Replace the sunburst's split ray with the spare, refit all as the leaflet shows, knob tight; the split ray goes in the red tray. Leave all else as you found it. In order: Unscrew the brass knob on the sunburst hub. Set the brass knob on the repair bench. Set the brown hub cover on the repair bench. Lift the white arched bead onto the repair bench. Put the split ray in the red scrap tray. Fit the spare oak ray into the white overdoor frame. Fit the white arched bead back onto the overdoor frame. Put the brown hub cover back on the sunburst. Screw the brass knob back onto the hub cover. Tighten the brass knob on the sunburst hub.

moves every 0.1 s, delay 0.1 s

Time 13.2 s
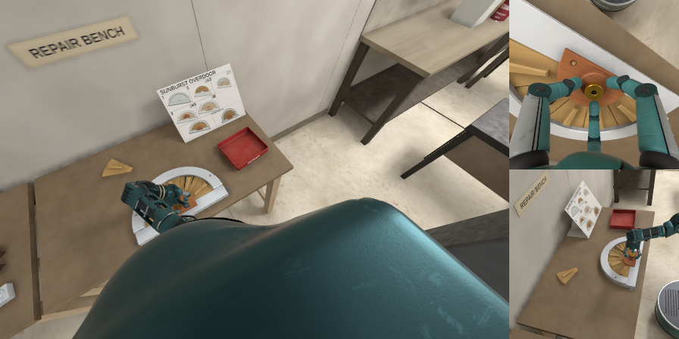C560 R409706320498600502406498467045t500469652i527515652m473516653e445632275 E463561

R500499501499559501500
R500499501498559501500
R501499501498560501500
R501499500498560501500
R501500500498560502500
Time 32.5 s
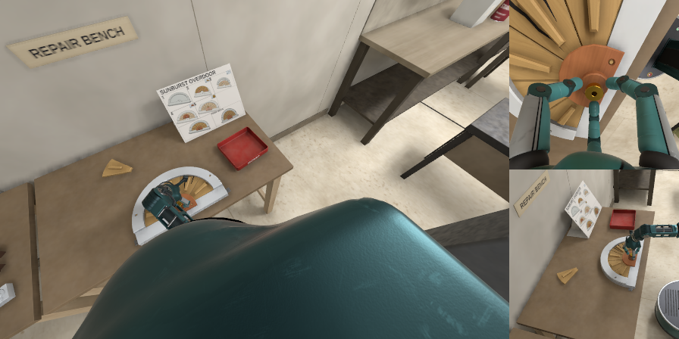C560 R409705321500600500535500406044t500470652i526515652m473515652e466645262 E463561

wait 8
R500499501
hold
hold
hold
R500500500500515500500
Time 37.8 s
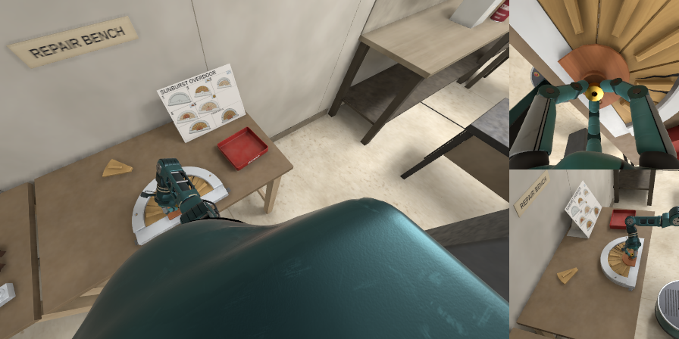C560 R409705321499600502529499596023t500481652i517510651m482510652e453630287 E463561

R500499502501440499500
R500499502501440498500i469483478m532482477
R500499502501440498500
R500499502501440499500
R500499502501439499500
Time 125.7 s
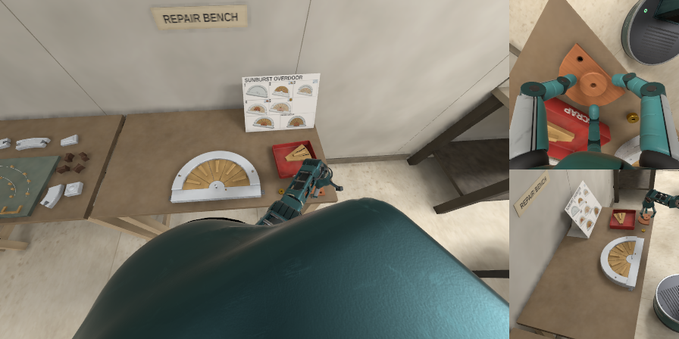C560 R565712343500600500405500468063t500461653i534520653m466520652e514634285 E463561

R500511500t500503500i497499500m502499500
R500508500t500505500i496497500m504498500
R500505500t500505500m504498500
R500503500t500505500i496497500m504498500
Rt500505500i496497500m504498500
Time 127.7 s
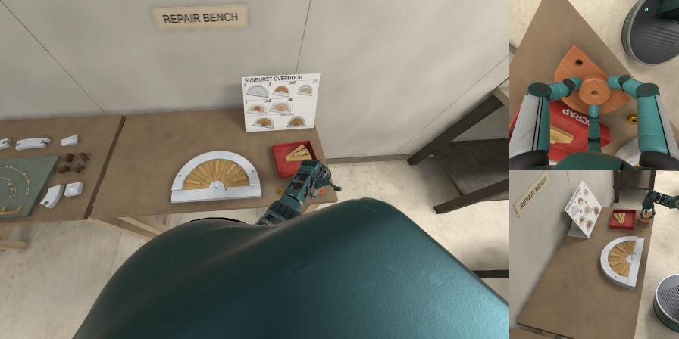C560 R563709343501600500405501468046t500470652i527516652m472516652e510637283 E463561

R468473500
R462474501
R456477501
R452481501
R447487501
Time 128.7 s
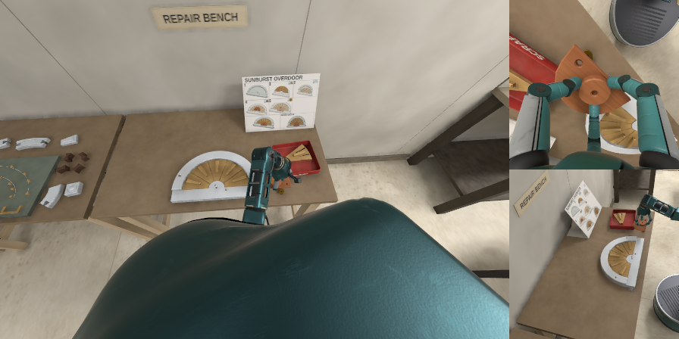C560 R512693344500600500405500468046t500470652i527516652m472516652e488645273 E463561

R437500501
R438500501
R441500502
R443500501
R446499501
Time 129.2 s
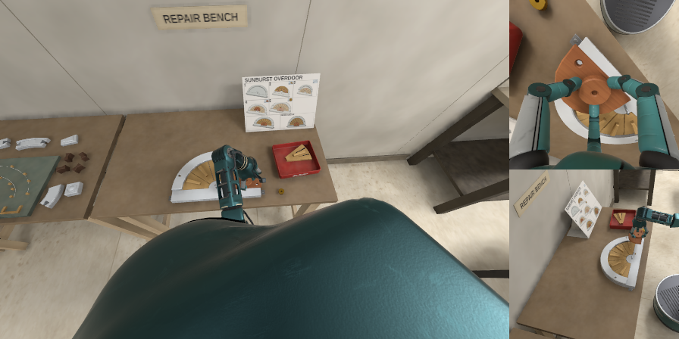C560 R479693345500600500405500468046t500470652i527516652m472516652e478643276 E463561

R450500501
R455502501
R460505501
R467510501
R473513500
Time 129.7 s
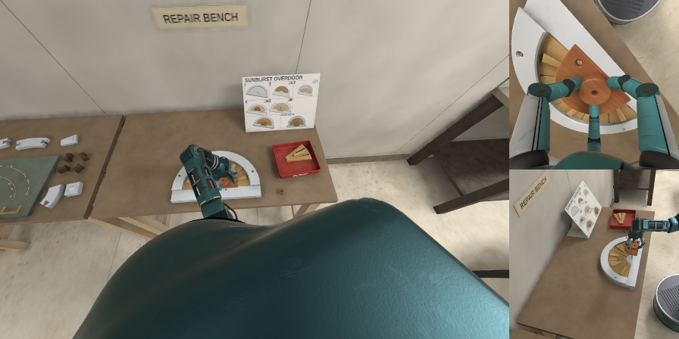C560 R455695345500600500405500468046t500470652i527516652m472516652e467639281 E463561

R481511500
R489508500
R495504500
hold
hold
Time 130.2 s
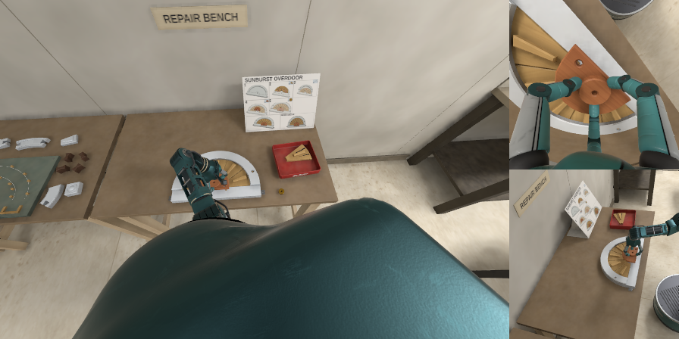C560 R447699345500600500405500468046t500470652i527516652m472516652e464637283 E463561

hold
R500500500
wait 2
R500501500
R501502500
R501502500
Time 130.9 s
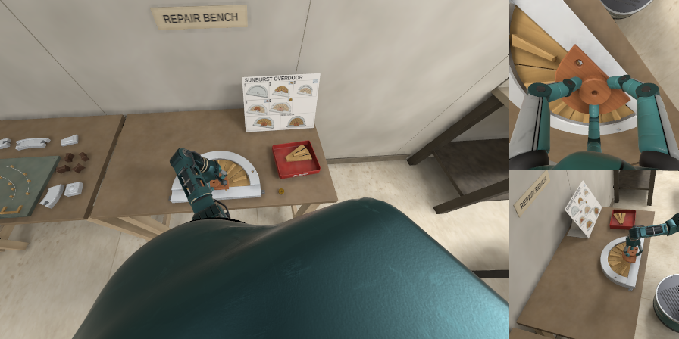C560 R447700345500600500405500468046t500470652i527516652m472516652e464637283 E463561

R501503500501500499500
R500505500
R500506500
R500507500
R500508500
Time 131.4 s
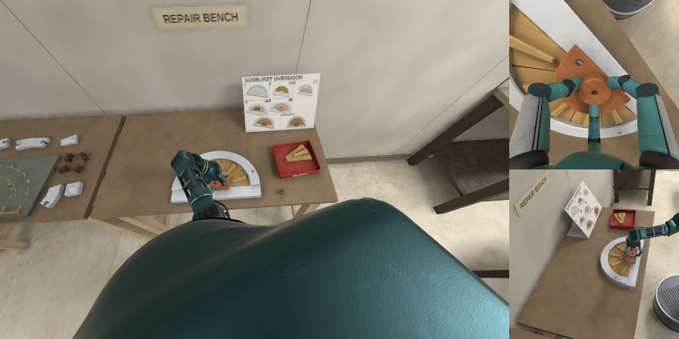C560 R448703346501600501405501468046t500470652i527516652m472516652e464637283 E463561

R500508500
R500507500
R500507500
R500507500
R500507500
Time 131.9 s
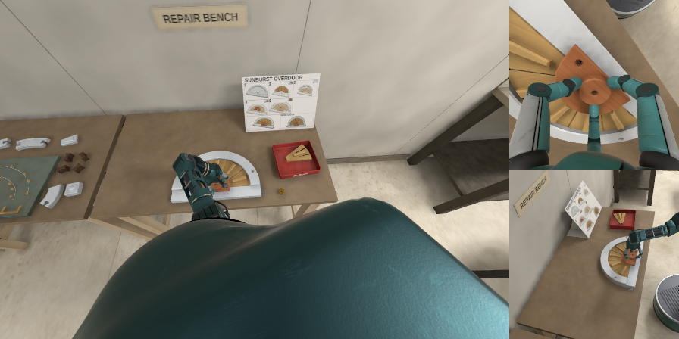C560 R448707345501600501405501468046t500470652i527516652m472516652e464636284 E463561

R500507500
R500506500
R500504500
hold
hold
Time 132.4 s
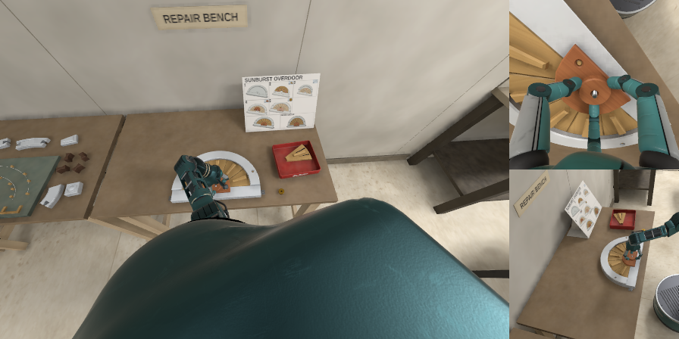C560 R448710346501600501405501468048t500469652i528516652m471517652e463636285 E463561

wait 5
Rt500508498i489494497m511494497
Rt500499500i499500500m501500500
Ri501500500m499500500
Rt500499500i501501500m499501500
Rt500499500i501501500m498501500
Rt500498500i502501500m498501500
Rt500496500i503502500m496502500
Rt500496500m496502500
Rt500496500i501501500m496502500
hold
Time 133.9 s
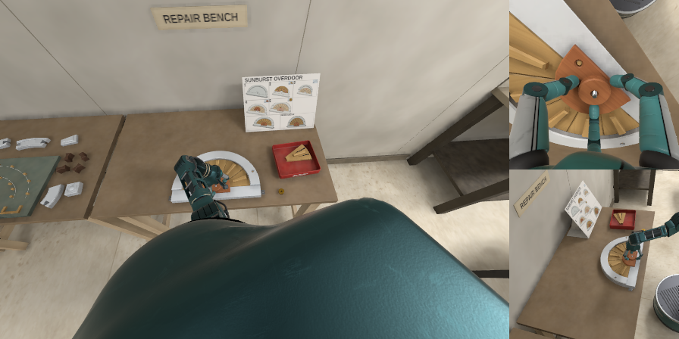C560 R448710346501600501405501468059t500463652i532519652m467519652e463636284 E463561

hold
hold
R500496500t500502500i498499500m500500501
R500491500t500504500i496498500m503498501
R503485500t500505500
R508480500t500505500i496498500m504498500
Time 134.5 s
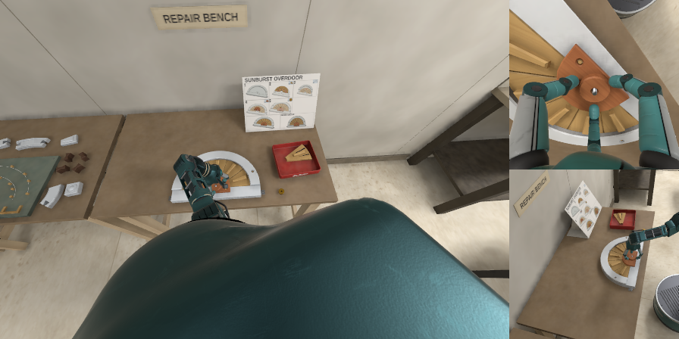C560 R448707345501600501405501468055t500465652i530517652m467519652e464636284 E463561

R518478499499498500500m504497500
R529480498499496500500m504497500
R539486498500496500500t500505499i493496498m507496498
R546492497500495500500t500500501i499500500m502499500
R553497497500494500500t500499500
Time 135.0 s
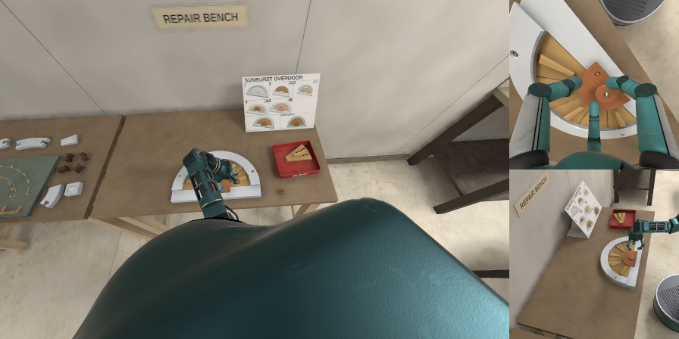C560 R465697345500600500408500462040t500471652i524514651m475515652e473642277 E463561

R558499497500493500500
R561500497500493500500
R562501497500493499500
R561504497500493499500
R560507496500493499500
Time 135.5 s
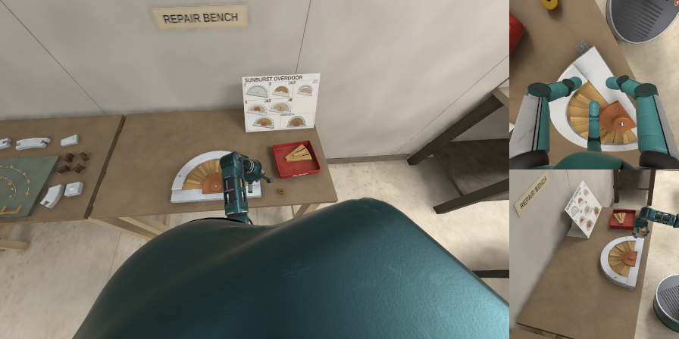C560 R497698343500600500413499450044t500469652i526515652m473515652e485646269 E463561

R557514496500494499500
R553519497500494499500
R544522498500495500500
R537522499501496500500
R526518499501497499500
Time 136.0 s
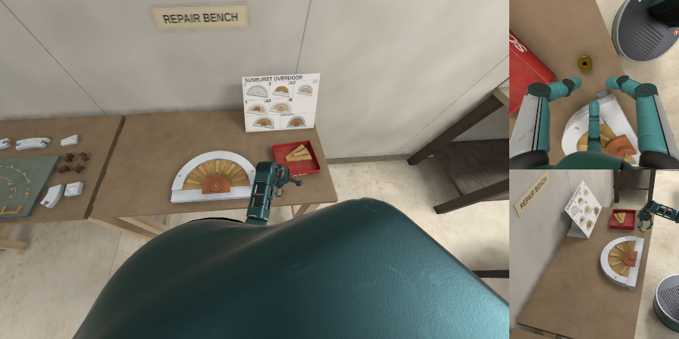C560 R523708341499600499419499441044t500469652i526515652m473515652e493646268 E463561

R516512499
R507506499
R502502500
hold
hold
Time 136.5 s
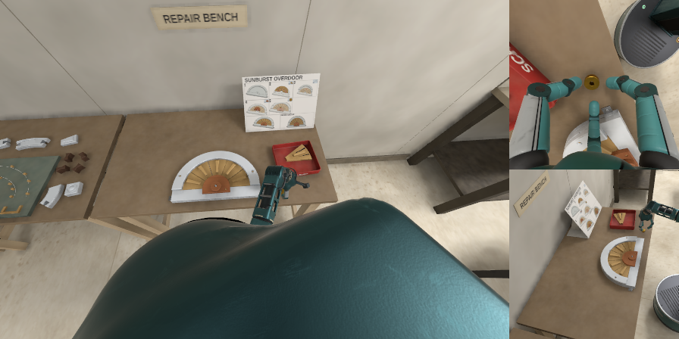C560 R528711341500600500420500441044t500469652i526515652m473515652e494646268 E463561

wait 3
R500502500500499500500
R500505501
R501508502
R501511503
R501513502
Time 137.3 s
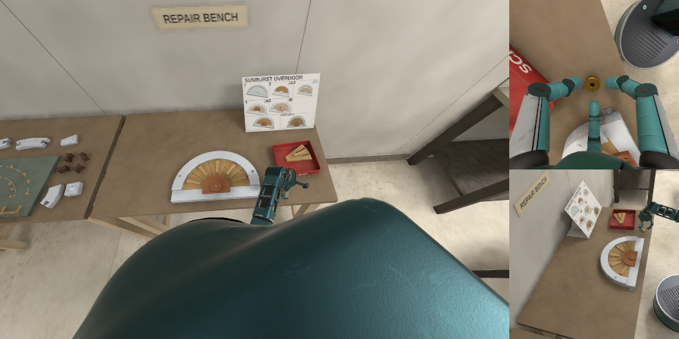C560 R528714342500600500420500440044t500469652i526515652m473515652e495645269 E463561

R500513501t500502500i498499500m502499500
R500511500t500508500i493496500m507496500
R500507500t500511500i490494500m510494500
R500503500t500503500i499499500m502499500
R500501500t500510496i486492493m514492493
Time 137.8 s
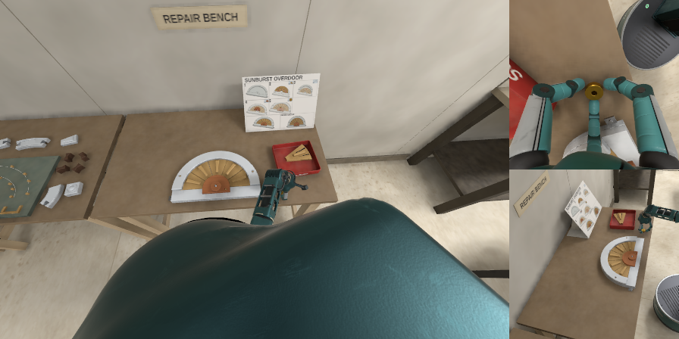C560 R528719342500600500420500440028t500478652i519511652m480511653e495645271 E463561

Rt500523488i470483480m530483480
Rt500535477i459476463m541476463
Rt500537474i457475460m542476460
hold
hold
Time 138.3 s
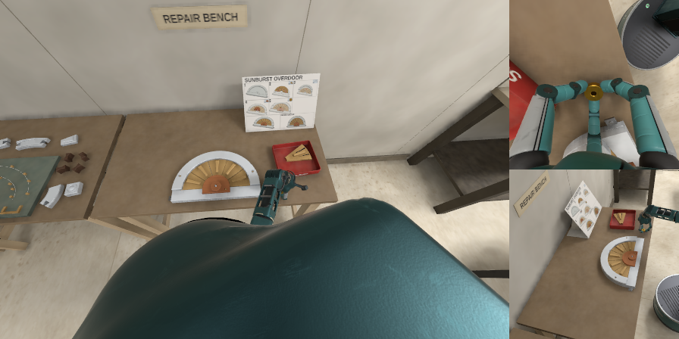C560 R528719342500600500420500440022t500480651i517510650m484509650e495645270 E463561

R500496500m541476461
R499492500i458475460
R495487500500498500500
R490482500500496500500
R483477500500493500500
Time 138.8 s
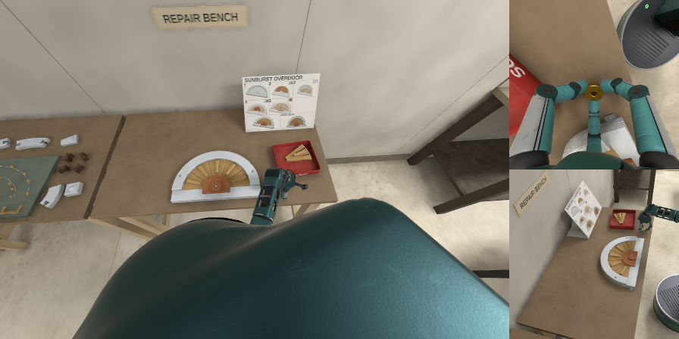C560 R527715342500600500421500438022t500480651i517510650m484509650e494646268 E463561

R475475501500491500500
R466475501500488501500
R460475502500485501500
R454477502499483500500
R450480502499481500500
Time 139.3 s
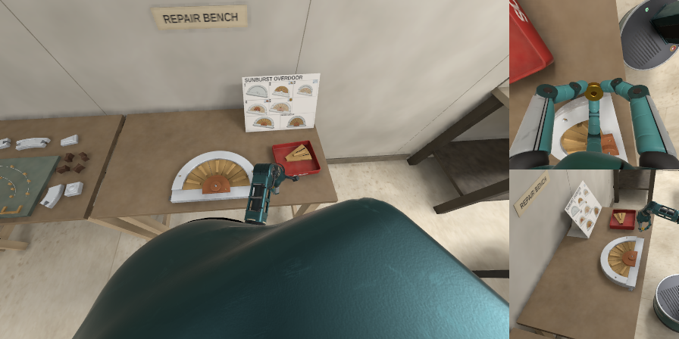C560 R510702343500600501436501423022t500480651i517510650m484509650e489647263 E463561

R447486502500480501500
R446491502500479501500
R445495502500479501500
R445498503500480501500
R446500503500480501500
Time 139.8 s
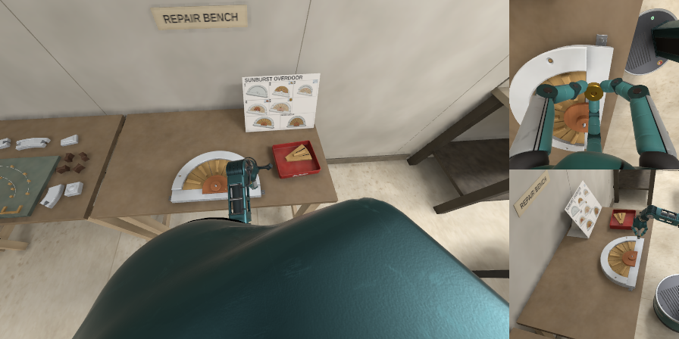C560 R481696344501600500470500405022t500480651i517510650m484509650e484648262 E463561

R448501503500481500500
R452503502500482501500
R457506501500484501500
R463510501500486501500
R470513501500489501500
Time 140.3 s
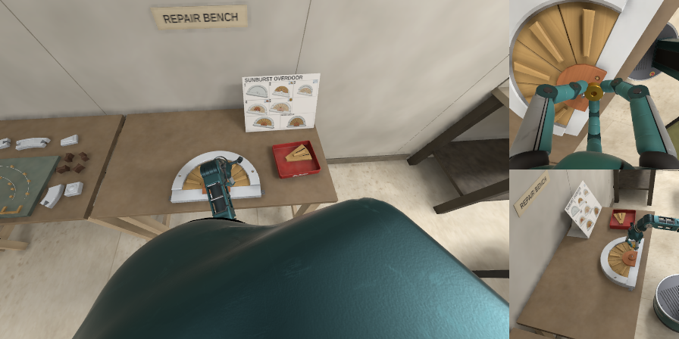C560 R456698345501600500502500400022t500480651i517510650m484509650e478646266 E463561

R479511501500492501500
R487508501500495501500
R494504500i458474460m541476462
R499501500500499500500i458474460
R500500500i458474460
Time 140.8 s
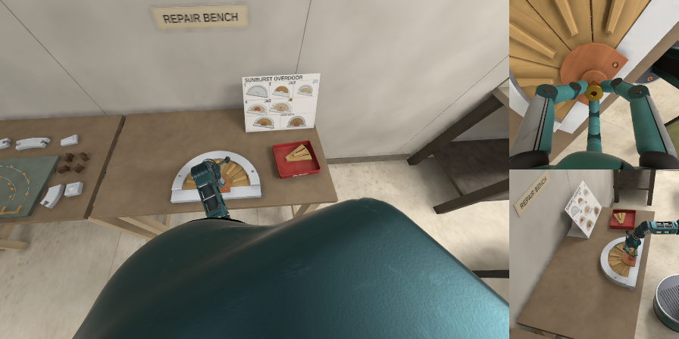C560 R447703345500600500513500401022t500480651i517510650m484509650e477646268 E463561

Ri458474460
Ri458474460
Ri458474460
Ri458474460
Ri458474460
Ri458474460
Ri459474459
Ri459474459
Ri459474459
R500501500i459474460
R500502500i459474460
R500502500501500499500i459474459
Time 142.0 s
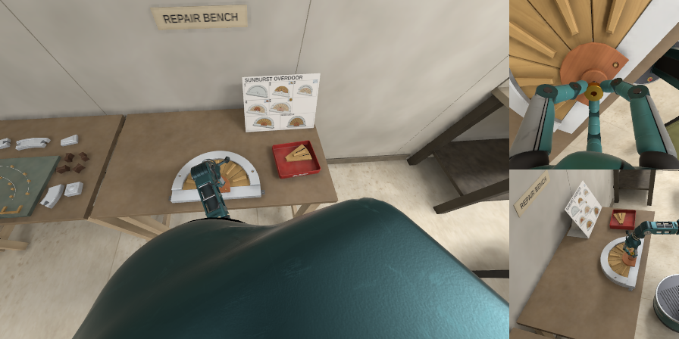C560 R447703345500600500514500401022t500480651i517510650m484509650e476646268 E463561

R500502500i459474459
R500503499i459474459
R500503499i459474460
R500503500i459474459
R500503500i459474459
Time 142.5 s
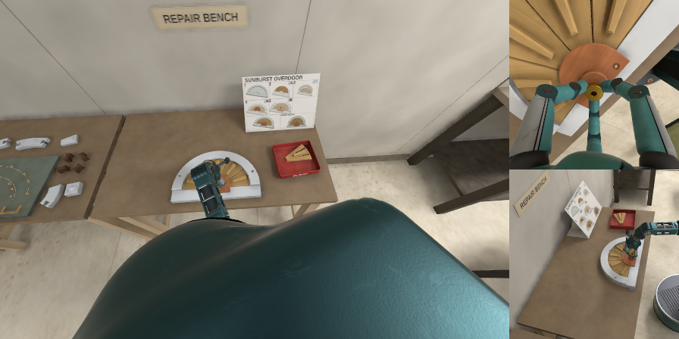C560 R447705345501600501514501401022t500480651i517510650m484509650e476646268 E463561

R500502500i459474459
R500502500i459474459
Ri459474459m541476462
Ri459473459
Ri459473459
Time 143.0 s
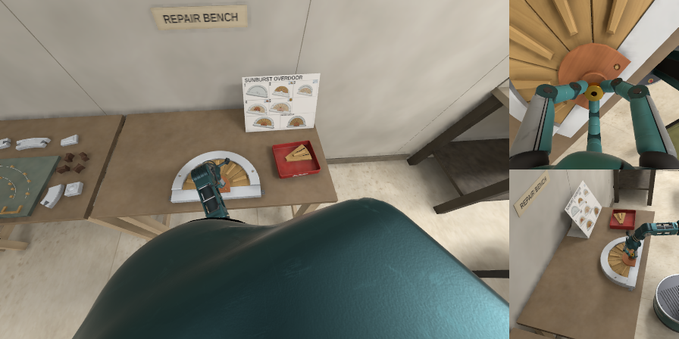C560 R447705346501600501514501401022t500480650i517510650m484509650e476646268 E463561

Ri459473459
R500501500500503500500i459473459
R501501500499515501500i459473459
R501501501499528501500i459473459
R501502500499542500500i459473459
R501501500499552500500i459473459m541476462
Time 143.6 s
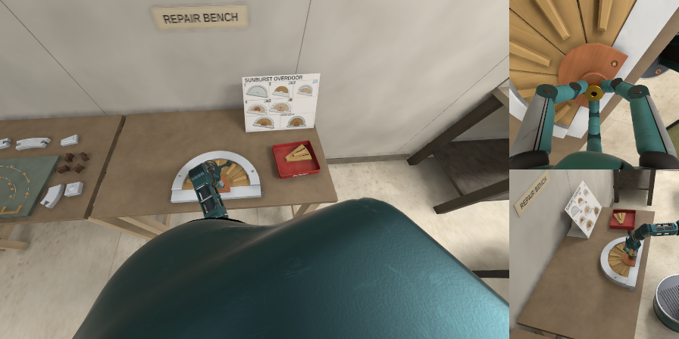C560 R447705346500600500485500401022t500480650i517510650m484509650e474645270 E463561

R501501500500557500500i459473459
R501501500500558500500i459473459
R501501500500558500500i459473460
R501501500500557500500i459473459
R500501500500557501500i459473460
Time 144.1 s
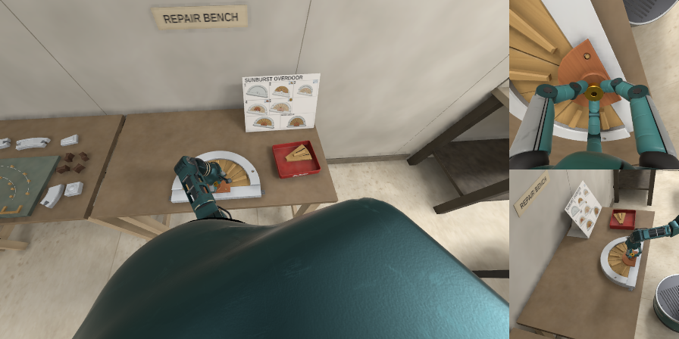C560 R447706346499600501407500464022t500480650i517510650m484509650e464636284 E463561

R501501500500557501500i459473459
R501501500499557501500i459473459
R501500500499557501500i459473459
R501500500499558501500i459473460m541476462
R501500500500558502500i459473459
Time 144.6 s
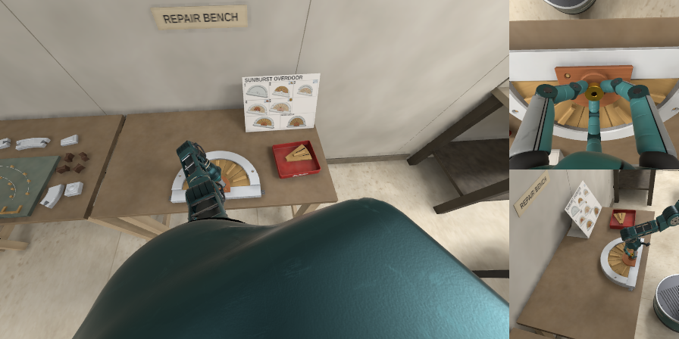C560 R448706346500600502423499564022t500480650i517510650m484509651e461621302 E463561

R501500500500557502500i459473459
R501500500500557502500i459473459
R500500500500557502500i459473459
R500500500500557502500i459473459
R500500500500558502500i459473459
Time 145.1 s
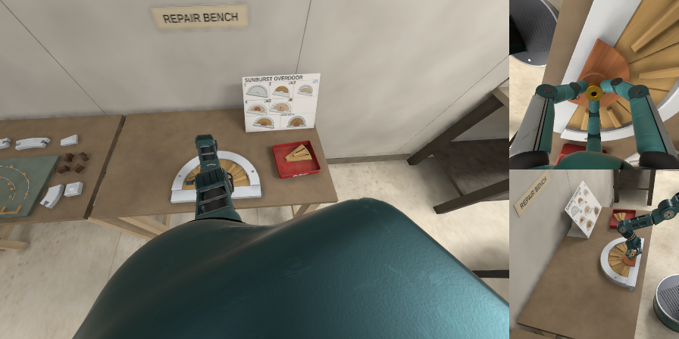C560 R448706345501600501517499598022t500480650i517510650m484509651e470625302 E463561

R500500500500558502500i459473459
R500500500500558501500i459473459
R500500500500557501500t501536474i459473459
R500500500501558500500i459473459
R501500500501559500500i459473459
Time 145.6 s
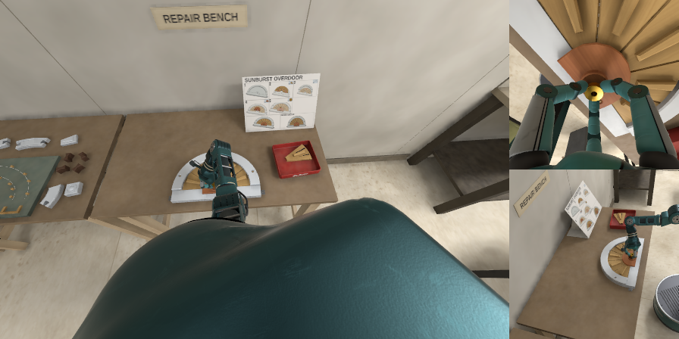C560 R448706345501600499594500533022t500480650i517510650m484509650e478638286 E463561

R501500500501558500500i459473459
R501500500502556500500t500529482i466478472m533481474
R500499500502548500500t500511495i487491493m513493493
R500499501502538501500t500499500i500500501m500500501
R500500501502521501500t500499500i501500500m499500500
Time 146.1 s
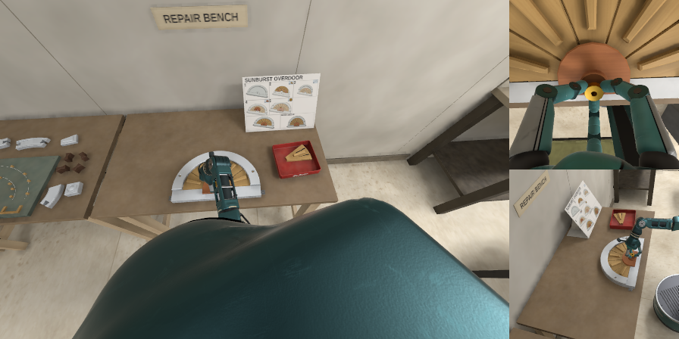C560 R448706345500600499581499441024t500479651i518510651m483510651e479645272 E463561

R500500501502507500500t500499500i501501500m499500500
R500500501t500499499i501501499m499501499
Rt500495500i505503500m494504500
Rt500492501i507504501m492505501
hold
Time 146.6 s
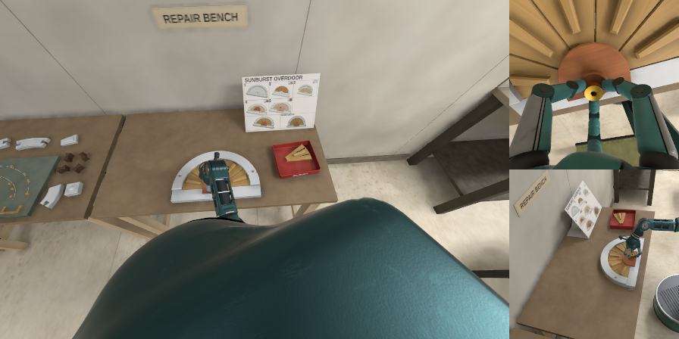C560 R448706345500600500573500432034t500474651i522513651m479512651e479645270 E463561

Rt500497501
R500499501
hold
hold
hold
hold
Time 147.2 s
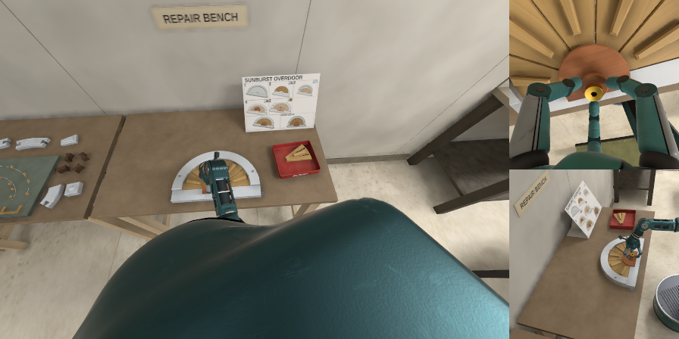C560 R447705346500600500573501432044t500469652i526515652m474515652e479645270 E463561

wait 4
R500501499
hold
hold
hold
R500499500500486500500
R500499500499469499500
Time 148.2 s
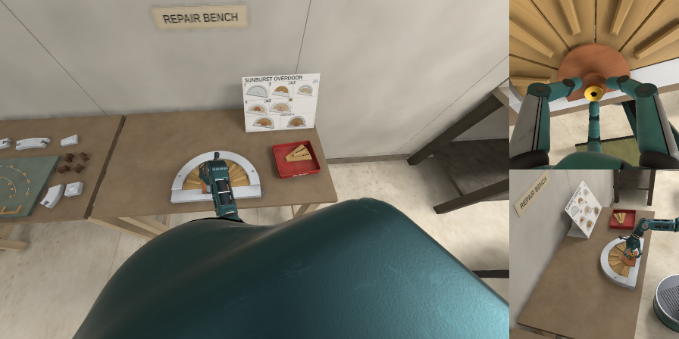C560 R447706346500600500575500433044t500469652i526515652m474515652e479645271 E463561

R501499501499455499500
R500500501500446500500
R500500501500442501500
R500499501500440501500
R500499501500440500500
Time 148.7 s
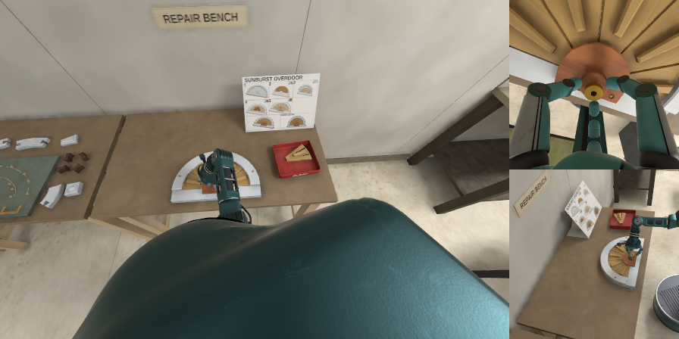C560 R448706346500600501598499519044t500469652i526515652m474515652e478638287 E463561

R500500500500441500500
R500500500500441499500
R499499500500440499500
R499499500500440499500
R499499500499441499500
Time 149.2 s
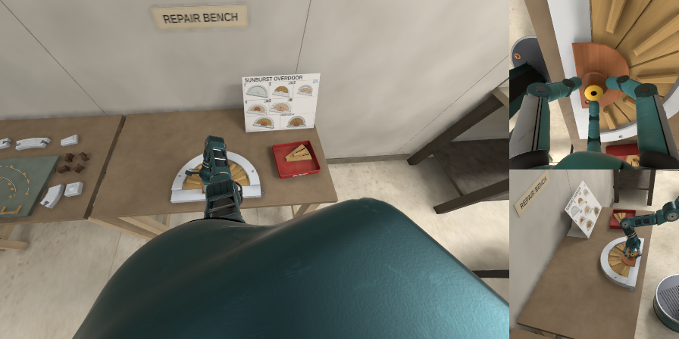C560 R448706346499600502537499593044t500469652i526515652m474515652e471626301 E463561

R499499500500441499500
R500499500500440499500
R500500499501440498500
R499500500501441499500
R500500499501440499500
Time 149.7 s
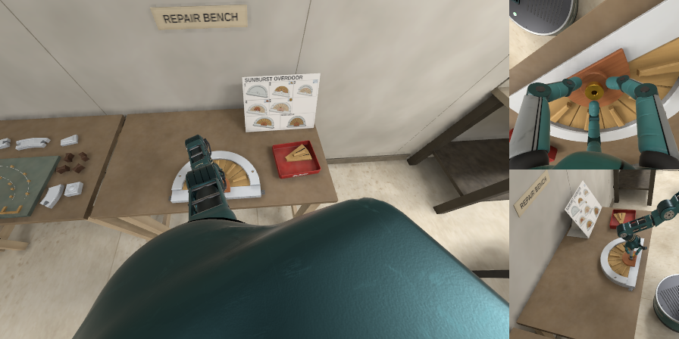C560 R448705346499600501434499575044t500469652i526515652m474515652e461620304 E463561

R500500500501440499500
R500501499501441499500
R500501500501441499500
R500500500501440500500
R500500499501440500500
